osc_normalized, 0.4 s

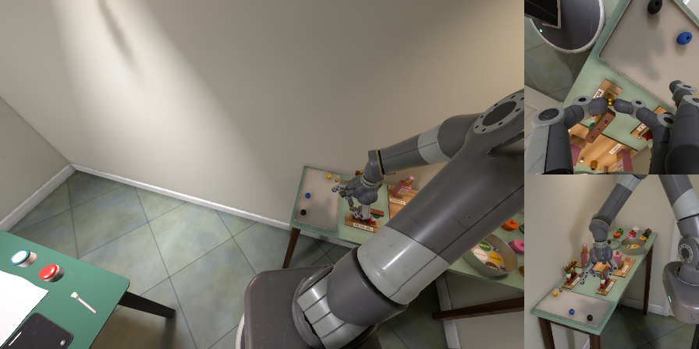R 419 -265 130, 0 0 -100, 99 14 0, 8, tips 0 -18 158, 30 101 173, 0 13 160, -30 105 172. Base. Camera 15 149 894, 62 -6 -78, -10 -100 0

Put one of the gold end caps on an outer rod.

[0.000, -0.350, 0.087, -0.008, -0.005, -0.676, 1.00, 0.000, 0.000, 0.000, 0.000, 0.000, 0.000, 0.000, 0.000, 0.000, 0.000, 0.000, 0.000, 0.000, 0.000, 0.000]
